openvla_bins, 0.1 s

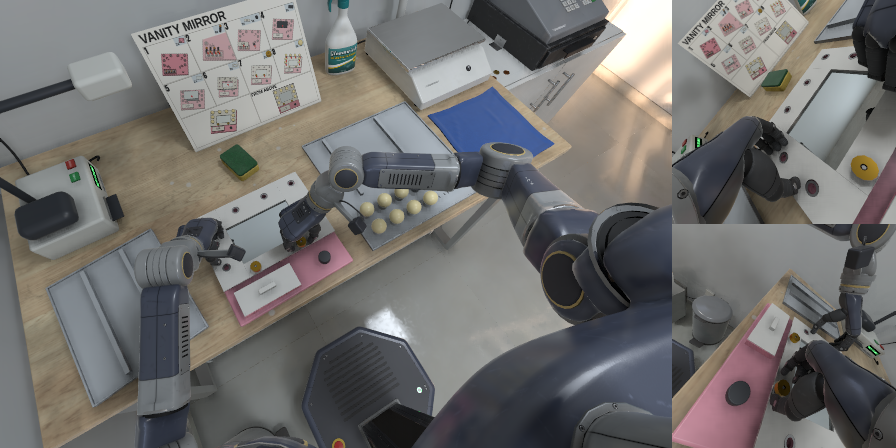R -82 46 739, -4 45 89, -88 40 -24, 19, tips 15 24 124, 15 72 127, 6 43 74, -10 40 66, -21 39 60. L -278 56 729, -4 44 90, 13 89 -43, 50, tips 15 -14 124, 20 -79 125, 4 -79 125, -13 -80 122, -28 -82 109. Base. Camera 1611, 3 -44 -90

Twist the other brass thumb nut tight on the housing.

127 128 128 130 129 129 50 128 128 128 128 128 128 128 128 128 128 128 128 128 128 128 128 128 128 128 128 128 138 128 128 128 128 128 128 127 128 127 128 128 128 128 128 128 128 128 128
